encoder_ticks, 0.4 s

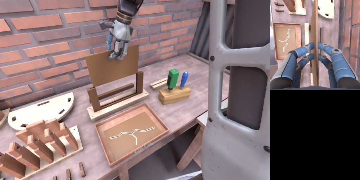R joints -8 18 94 21 64 -21, 816 159 329, 5 33 -94, 93 32 16, 0, tips 18 -7 146, 18 8 146, -18 6 146, -18 -9 145. Torso joints 422. Base. Head -12 41. Camera 289 173 581, 74 -16 -66, -21 -98 0
1956,2256,3119,2289,2772,1805,0,18,-7,146,18,8,146,-18,6,146,-18,-9,145,422,0,0,2048,1912,2517

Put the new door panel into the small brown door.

1956,2258,3128,2291,2762,1800,0,18,18,131,18,-29,120,-18,-29,121,-18,26,123,422,0,0,2048,1914,2517
